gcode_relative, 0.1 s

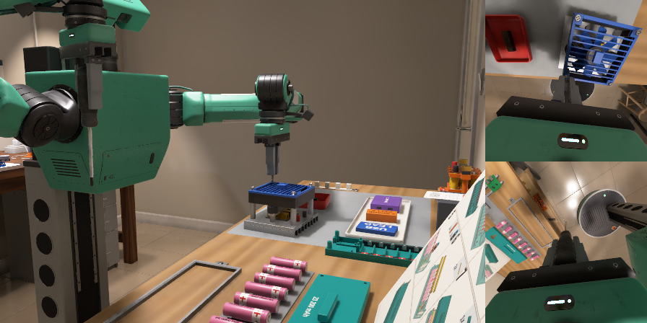R 333 -327 304, -1 0 -100, -95 32 1, 29. L 484 127 124, 0 0 -100, -8 -100 0, 8. Base. Camera 877 -852 309, -43 89 -15, 90 44 -1

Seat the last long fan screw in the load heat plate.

T1 G91 G1 X0.0 Y0.0 Z0.0 A0.0 B0.0 C0.0 S0.0
T2 G91 G1 X0.1 Y0.5 Z-4.3 A0.0 B0.0 C0.0 S0.0
